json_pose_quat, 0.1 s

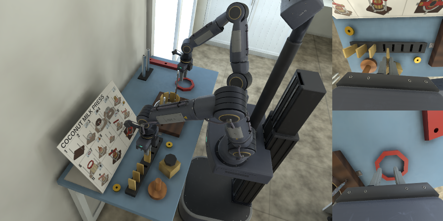R 367 -356 69, 0 0 -100, -39 -92 0, 34. L 440 275 125, 0 0 -100, -24 -97 0, 7. Base. Camera 303 865 1005, 9 -69 -72, -98 -19 7
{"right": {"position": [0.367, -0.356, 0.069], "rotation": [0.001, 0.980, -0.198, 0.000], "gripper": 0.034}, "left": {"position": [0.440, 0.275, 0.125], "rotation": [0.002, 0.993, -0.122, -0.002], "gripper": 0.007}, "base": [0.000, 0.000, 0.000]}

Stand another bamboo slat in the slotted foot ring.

{"right": {"position": [0.368, -0.356, 0.069]}, "left": {"position": [0.414, 0.237, 0.141], "rotation": [0.002, 0.977, -0.212, -0.003], "gripper": 0.000}, "base": [0.000, 0.000, 0.001]}
